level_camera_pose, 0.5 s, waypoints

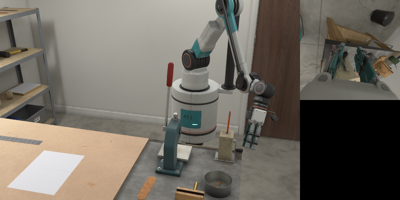R 434 755 1204, -28 87 -40, -9 -44 -89, 40. Camera 837, -1 40 92, 100 2 0
R609689551472587460491456411040

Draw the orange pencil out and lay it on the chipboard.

R607676563447563444544464418040
